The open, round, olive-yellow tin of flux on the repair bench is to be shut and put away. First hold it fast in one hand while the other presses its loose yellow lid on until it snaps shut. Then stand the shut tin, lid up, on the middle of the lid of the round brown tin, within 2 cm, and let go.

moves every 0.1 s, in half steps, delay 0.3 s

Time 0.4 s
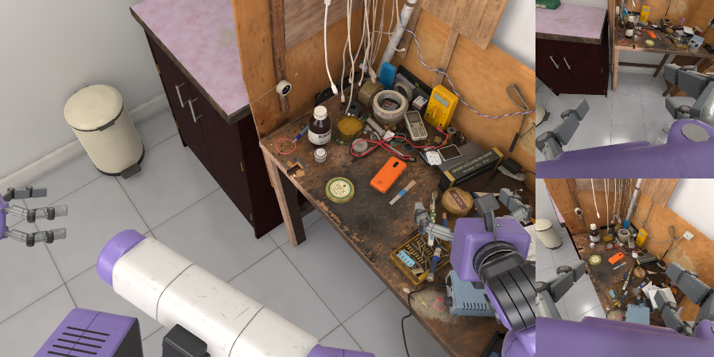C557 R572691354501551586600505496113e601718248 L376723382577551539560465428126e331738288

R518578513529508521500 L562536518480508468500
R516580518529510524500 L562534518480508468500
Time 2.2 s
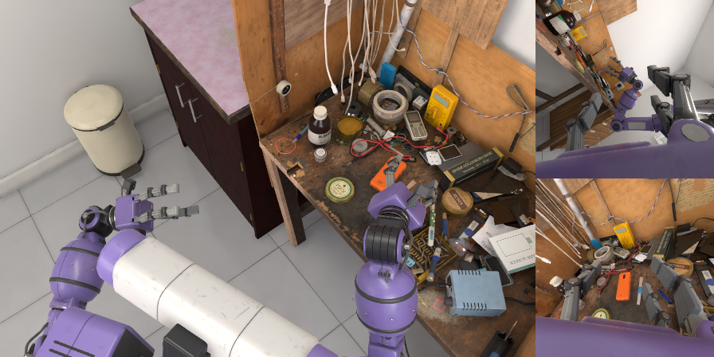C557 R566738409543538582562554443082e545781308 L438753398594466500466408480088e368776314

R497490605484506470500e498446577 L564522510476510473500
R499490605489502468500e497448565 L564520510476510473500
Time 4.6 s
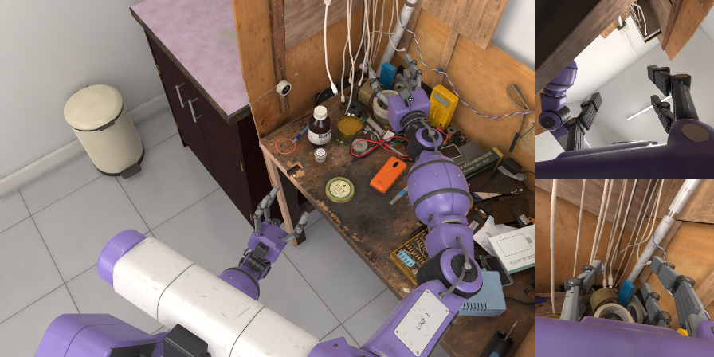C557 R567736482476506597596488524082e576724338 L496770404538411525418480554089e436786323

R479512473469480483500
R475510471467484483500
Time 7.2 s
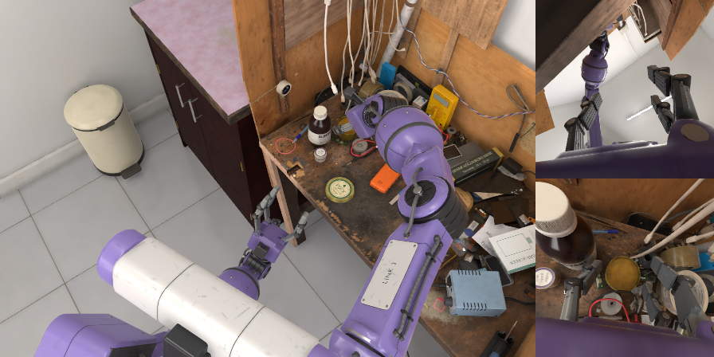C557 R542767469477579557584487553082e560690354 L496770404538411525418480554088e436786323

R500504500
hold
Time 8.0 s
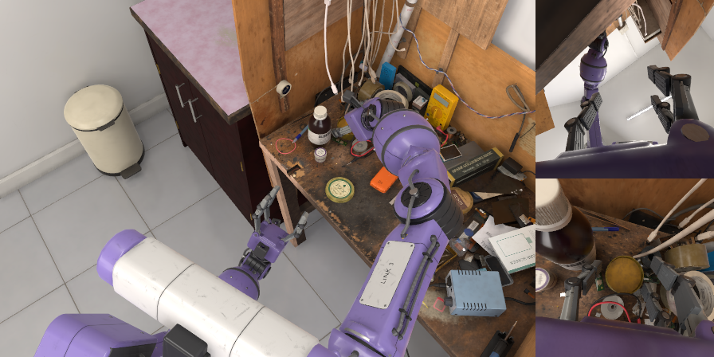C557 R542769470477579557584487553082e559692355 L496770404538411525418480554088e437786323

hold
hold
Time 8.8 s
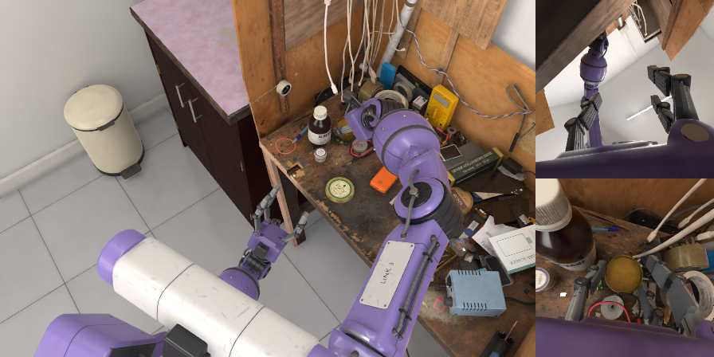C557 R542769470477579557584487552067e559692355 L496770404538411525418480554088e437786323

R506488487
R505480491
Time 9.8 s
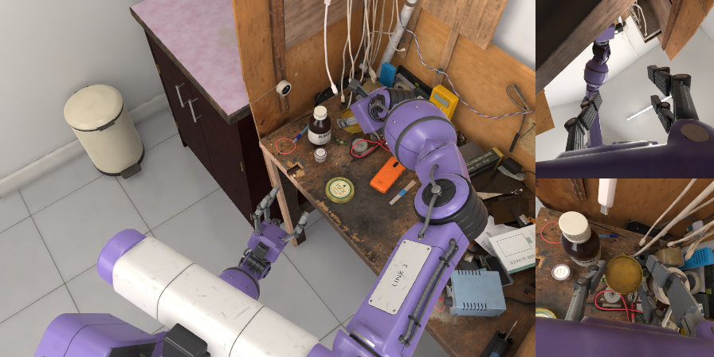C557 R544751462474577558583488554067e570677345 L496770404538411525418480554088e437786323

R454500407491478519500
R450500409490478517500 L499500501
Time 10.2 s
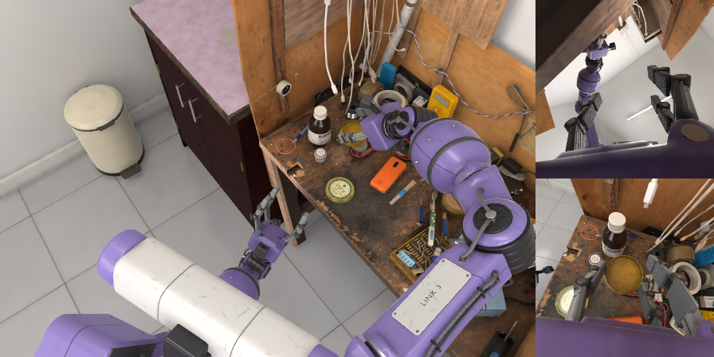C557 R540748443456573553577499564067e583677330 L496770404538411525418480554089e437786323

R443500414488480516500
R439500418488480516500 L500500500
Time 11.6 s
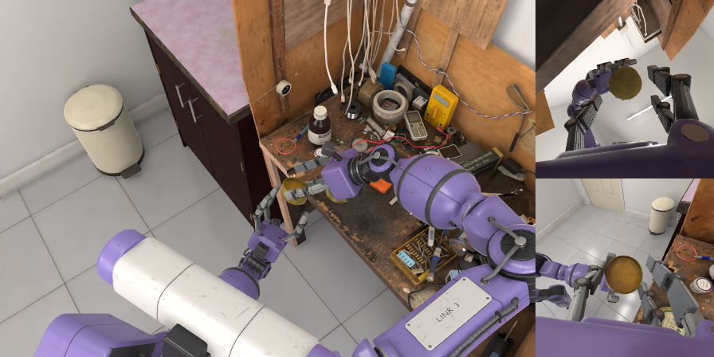C557 R505751408425563521548530582067e588681325 L496770404538411525418480554089e437786323

L512474505
L515468508
L515468508
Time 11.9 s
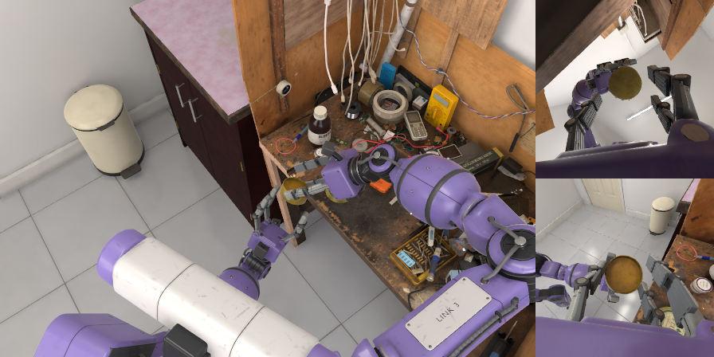C557 R505751408425563521548530582067e588681325 L496769404538411525418480554088e437786323

L512472508
L509480505
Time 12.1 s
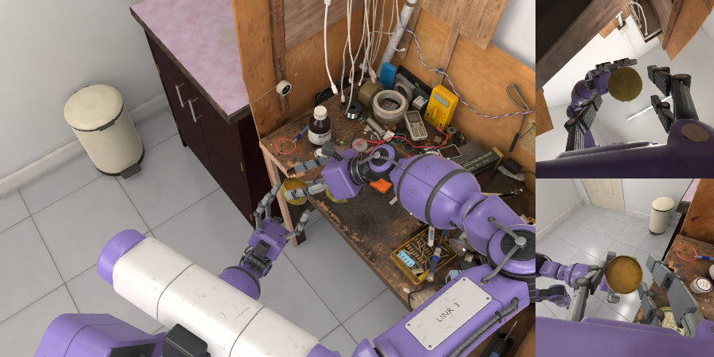C557 R505751408425563521548529582067e588681325 L498766405538411525418480554088e437786323

hold
L501498501
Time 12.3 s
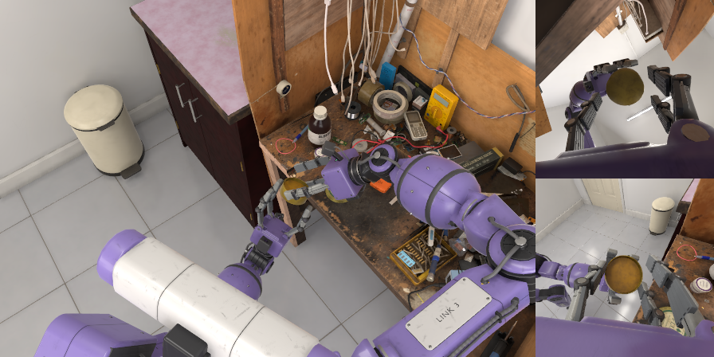C557 R505751408425563521548529582067e588681325 L499763406538411525418480554089e437786323

hold
L500500500500500500460
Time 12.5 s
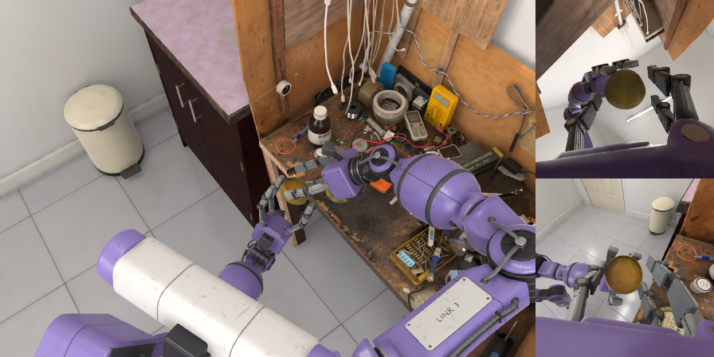C557 R505751408425563521548529582067e588681325 L500761406538411525418480554089e437786323

L500500500500500500460
L500500500500500500460
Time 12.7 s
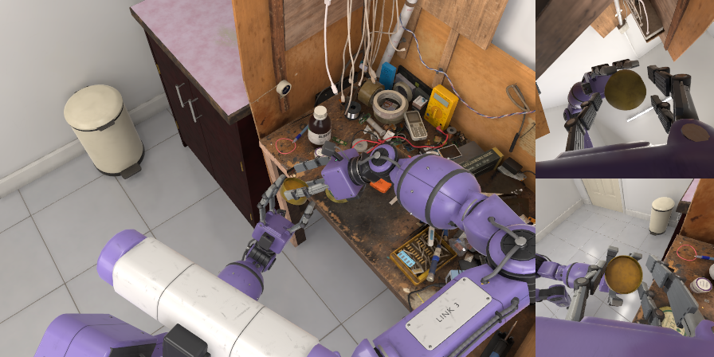C557 R505751408425563521548529582067e588681325 L500761406538411525418480554088e438786323

L500500500500500500460
hold
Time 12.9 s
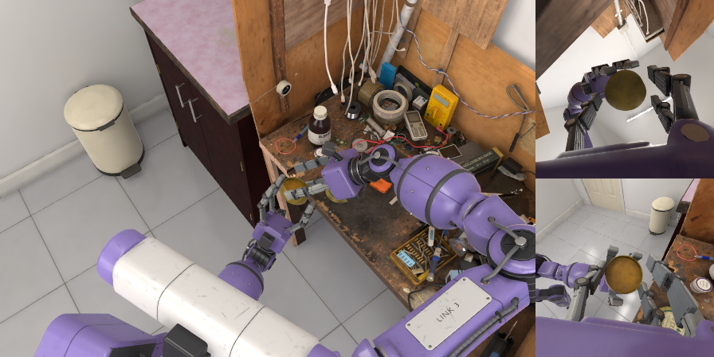C557 R505751408425563521548529582067e588681325 L500761406538411525418480554086e438786323

R500500500
R500500500500500500524
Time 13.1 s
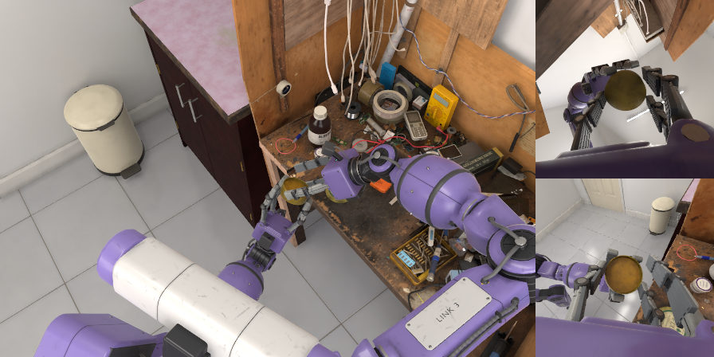C557 R505751408425563521548529582067e588681325 L500761406538411525418480554066e438786323

hold
hold
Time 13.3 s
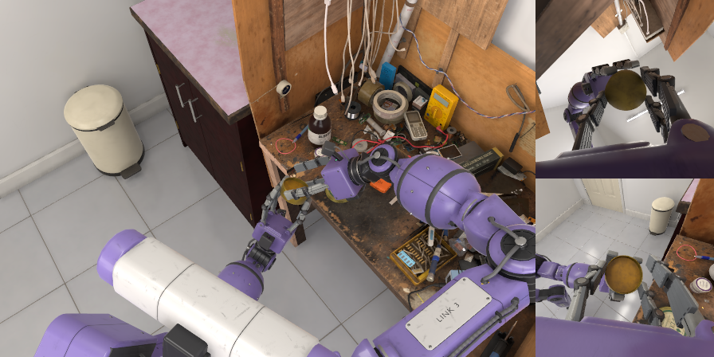C557 R505751408425563521548529582067e588681325 L500761406538411525418480554066e438786323

hold
hold
hold
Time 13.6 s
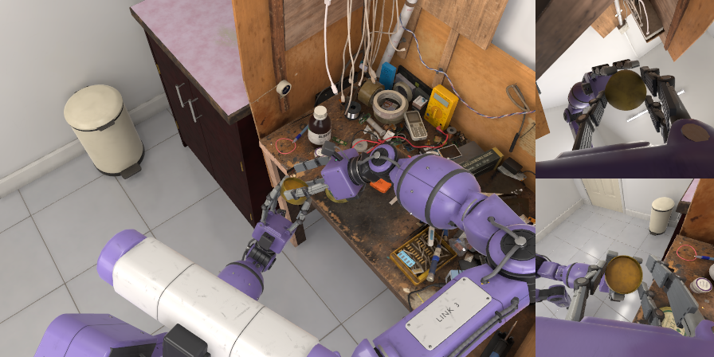C557 R505751408425563521548529582067e588681325 L500761406538411525418480554066e437786323

hold
hold
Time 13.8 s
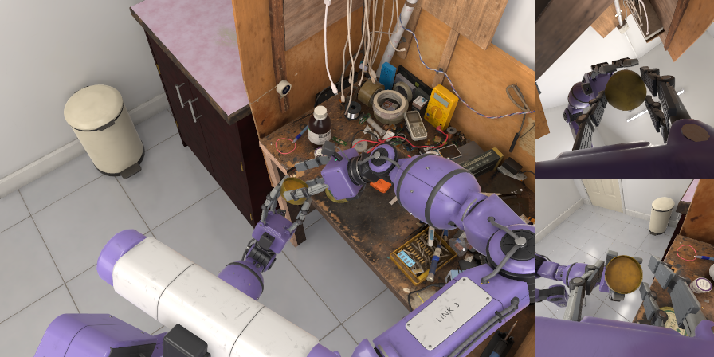C557 R505751408425563521548529582091e588681325 L500761406538411525418480554066e437786323

R513490498
R534474493501500499500
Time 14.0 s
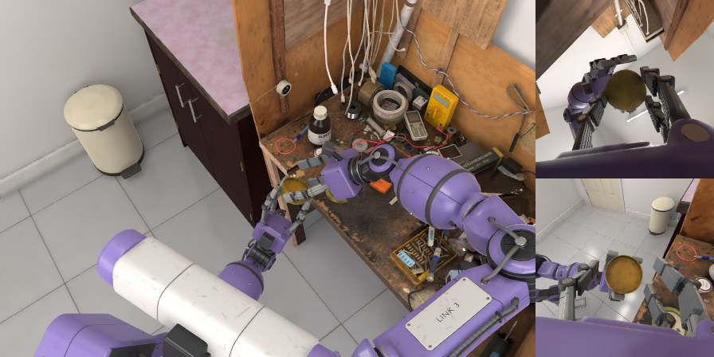C557 R505751408425563521548529582092e588681325 L500761406538411525418480554066e437786323

R552468490504498493500
R563474493509496487500
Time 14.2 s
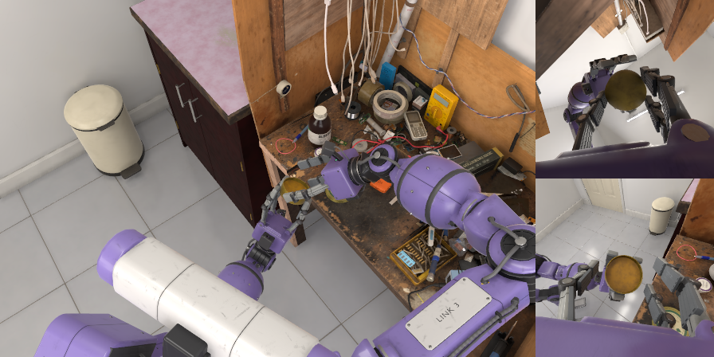C557 R506750408425563521548530582092e588681325 L500761406538411525418480554066e438786323

R560492506513494480500
R543512518517492475500
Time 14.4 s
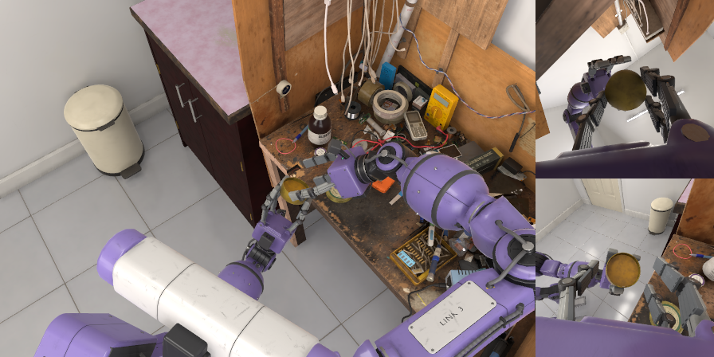C557 R511746407427564522549527583092e590679321 L500761406538411525418480554066e437786323

R534522525520492472500
R540514528520494469500e493478502
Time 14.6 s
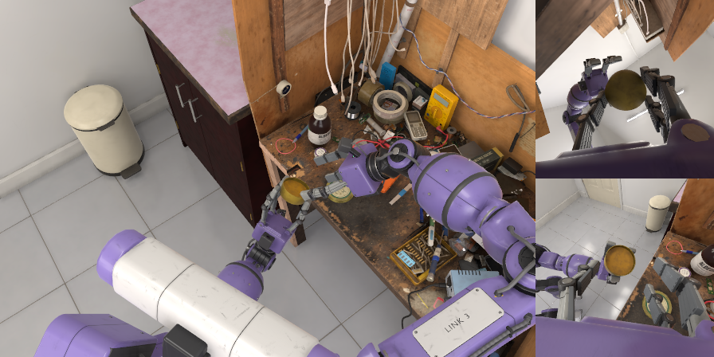C557 R518745407431568524549519585092e591678318 L500761406538411525418480554066e437786323

R547508529520496469500
R548512530521496471500
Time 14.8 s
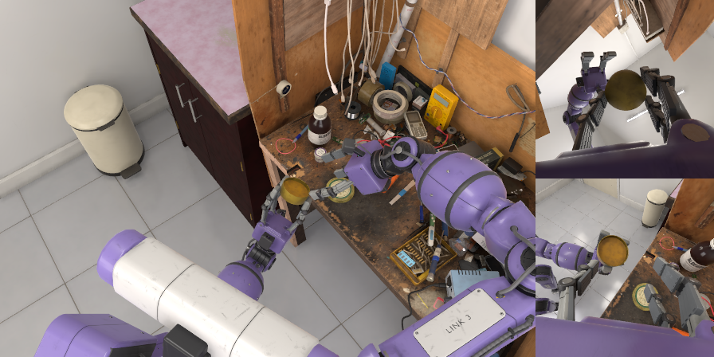C557 R522747410437573527547508588092e591677318 L500761406538411525418480554066e438786323

R537530528516496477500 L500500500
R518550525509498484500
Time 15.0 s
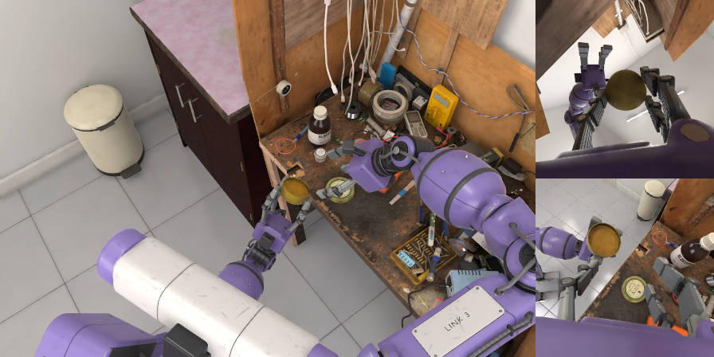C557 R527748413445577532546496589092e590675318 L500761406538411525418480554066e438786323

R502556518505498491500
R495548512504500496500
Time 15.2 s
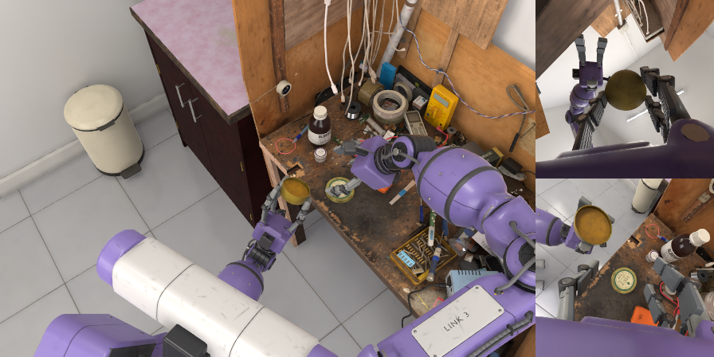C557 R531751416452580536543486589092e590675319 L500761406538411525418480554066e437786323

R496532507
hold
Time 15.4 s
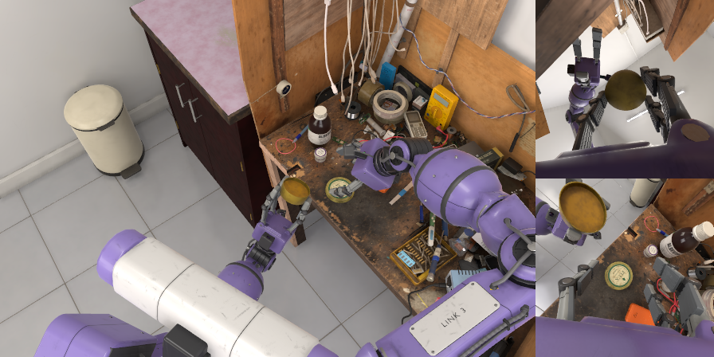C557 R532757418455581537542482589092e589677322 L500761406538411525418480554066e438786323

R500502500
hold
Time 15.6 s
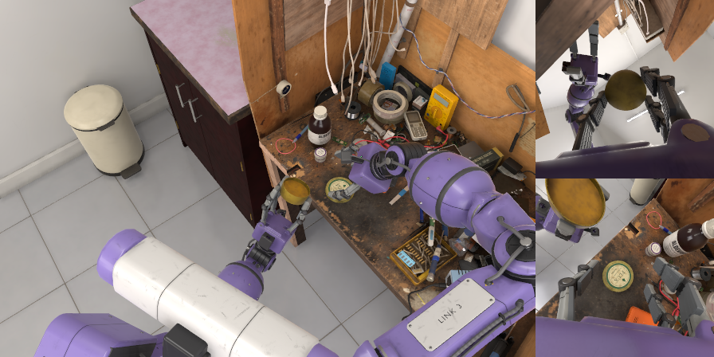C557 R531761419455581538542481589092e588678324 L500761406538411525418480554066e438786323

hold
R494518503
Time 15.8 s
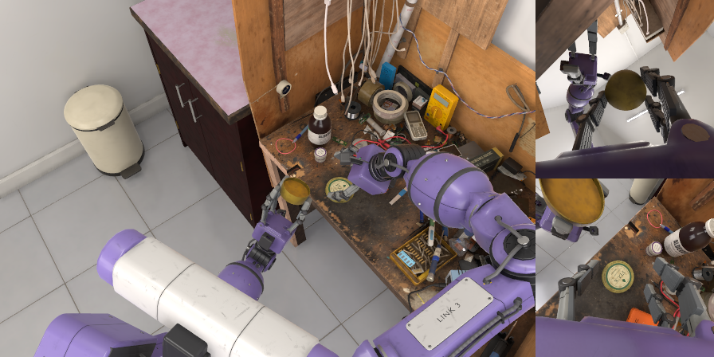C557 R531761419455581538542481589092e588678324 L500761406538411525418480554066e437786323

R489536506
R489542506
R490534505e491508516
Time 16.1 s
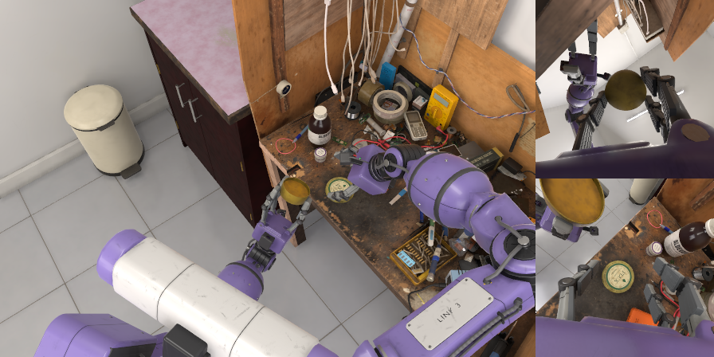C557 R531762419455581539542481589092e588679324 L500761406538411525418480554066e437786323

R494524503
R496518502
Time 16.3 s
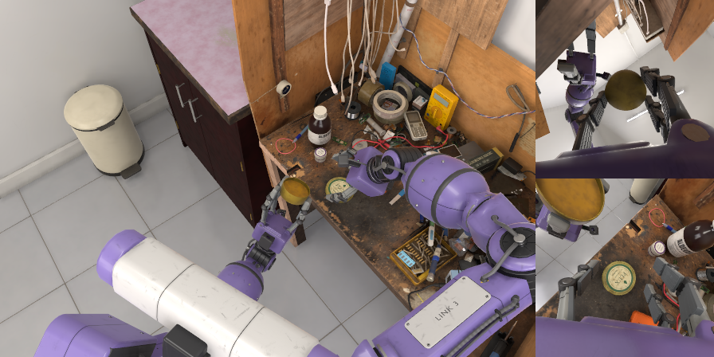C557 R530766420455581538542481589092e587681327 L500761406538411525418480554066e438786323

hold
R500504500
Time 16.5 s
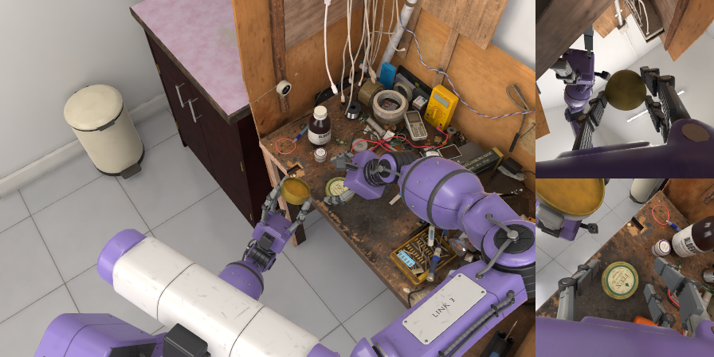C557 R529770420455581538542481589092e586681328 L500761406538411525418480554066e438786323

hold
R500500500500500500460
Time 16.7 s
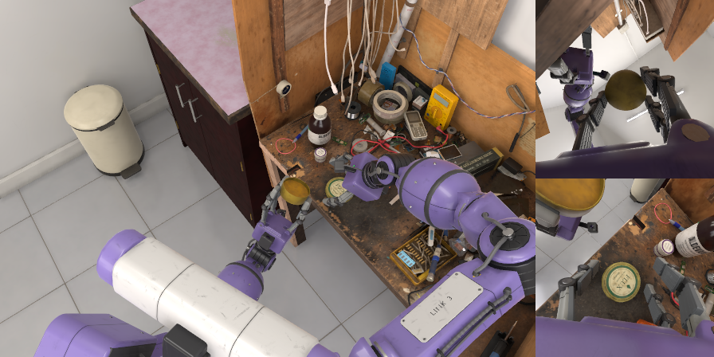C557 R529772421455581538542481589092e586682329 L500761406538411525418480554066e437786323

R500500500500500500460
R500500500500500500460
hold
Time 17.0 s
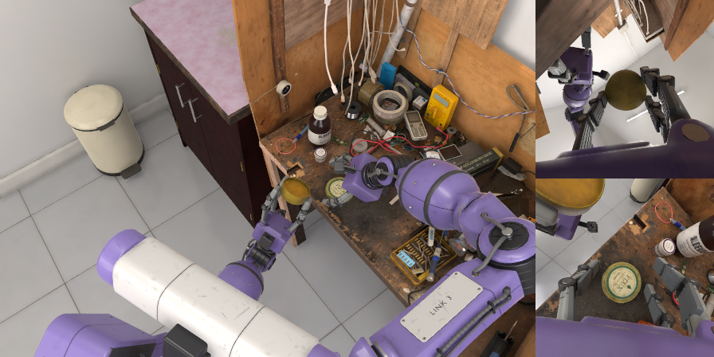C557 R529772421455581538542481589092e586682329 L500761406538411525418480554066e437786323

R500500500500500500460
R500500500500500500472
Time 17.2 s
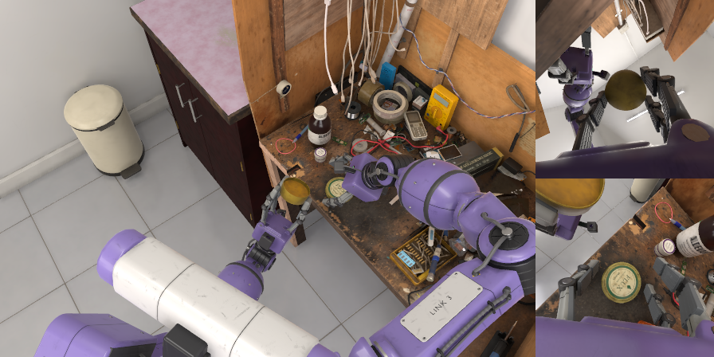C557 R529772421455581538542481589088e586682329 L500761406538411525418480554066e437786323

hold
hold
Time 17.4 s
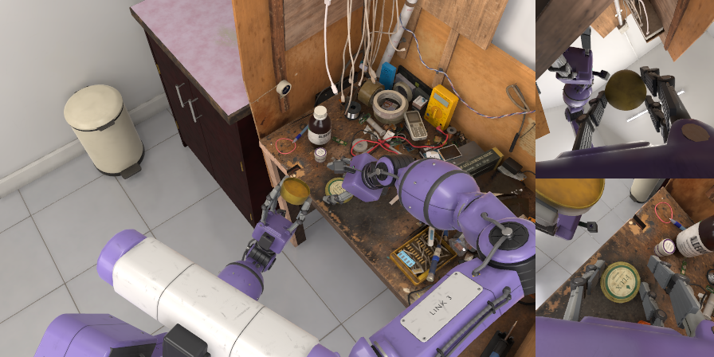C557 R529772421455581538542481589071e586682329 L500761406538411525418480554066e437786323

hold
hold
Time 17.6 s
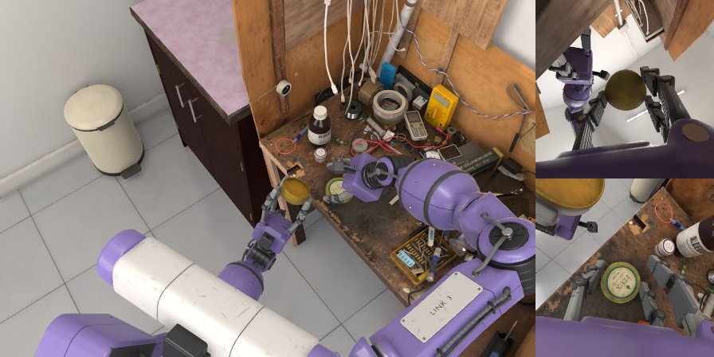C557 R529772421455581538542481589071e586682329 L500761406538411525418480554066e437786323

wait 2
R500478500
R501452499499500501500
R501432496494500503500
R498426490492500506500
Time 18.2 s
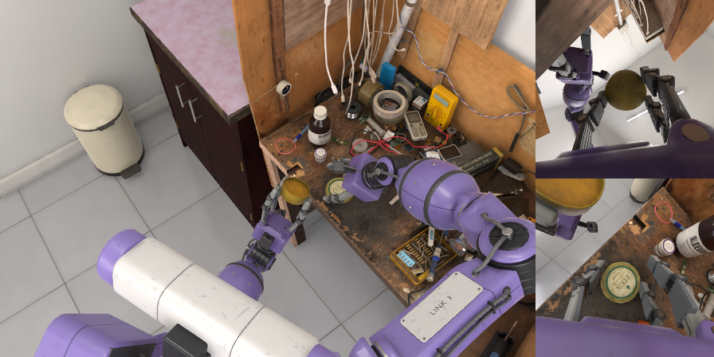C557 R529771421455581538542481589071e586681328 L500761406538411525418480554066e437786323

R494434483484498512500
R489444474475498518500e501488493
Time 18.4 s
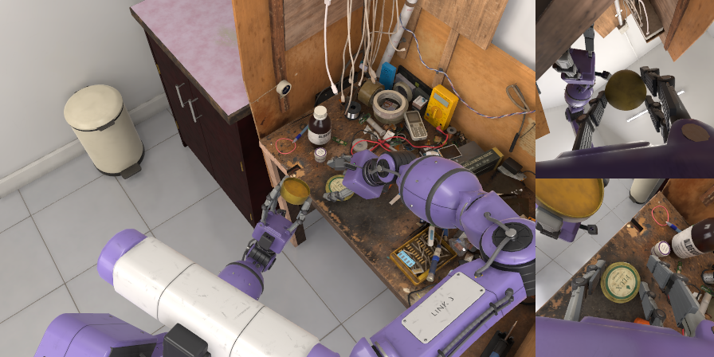C557 R529765420455581538543482589071e587679326 L500761406538411525418480554066e437786323

R477450463473498521500
R465452458473498521500
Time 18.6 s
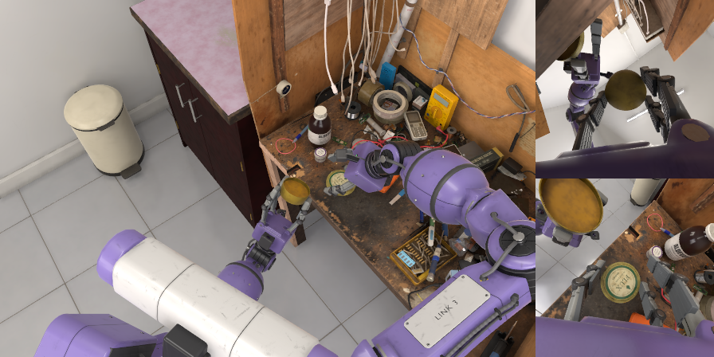C557 R529757419453581535543487589071e588677324 L500761406538411525418480554066e437786323

R463458458475496518500
R464462462480496517500
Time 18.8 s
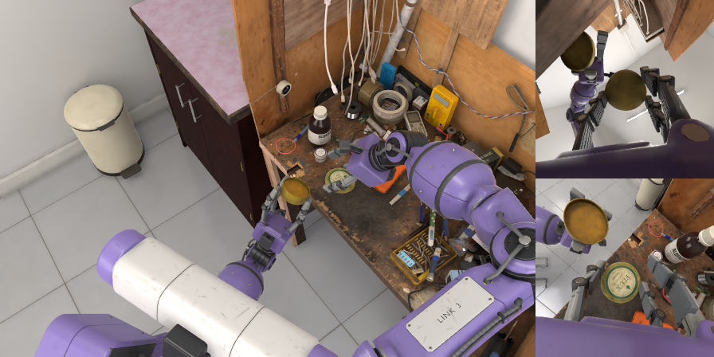C557 R527751416447580527543499590071e588676323 L500761406538411525418480554066e437786323

R469470466482498514500
R475476474488498510500
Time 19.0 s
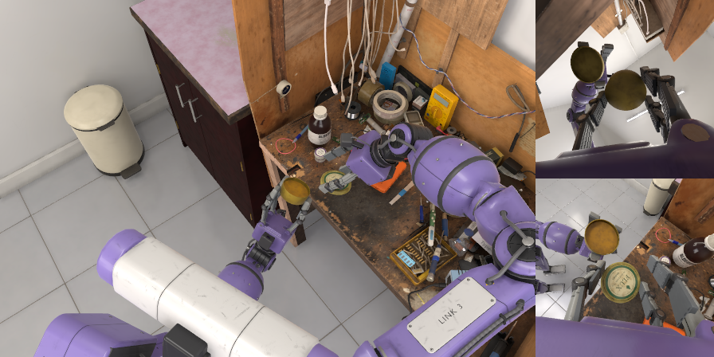C557 R523746411440578519542511590071e588675323 L500761406538411525418480554066e438786323

R485486487492498506500
hold
